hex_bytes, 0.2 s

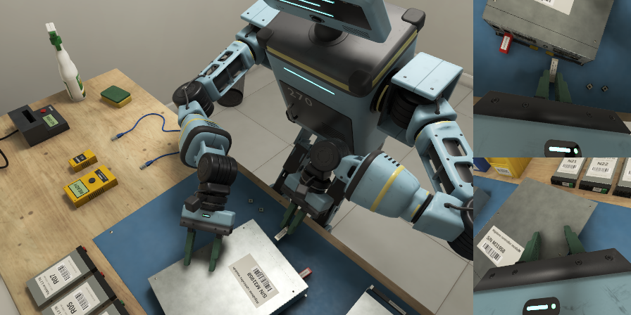R -82 711 361, -18 65 -74, -97 0 24, 46. L 125 725 463, -38 86 -33, -65 1 76, 12. Camera 765, 0 72 69, 100 0 0

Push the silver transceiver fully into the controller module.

80080080080080080094081A7F68267F380481AFFE
